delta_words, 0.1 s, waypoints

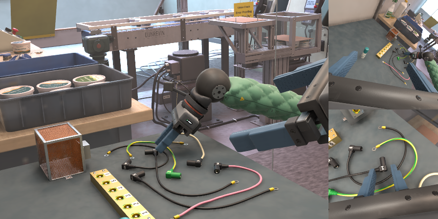R -31 428 1051, -68 73 -3, -5 0 100, 33. L 108 151 462, -66 39 64, 56 -30 77, 110. Camera 454, -2 30 95, 100 5 0

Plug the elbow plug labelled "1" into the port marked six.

R left 2 down 4 cw 1 L right 0 tipaway 0
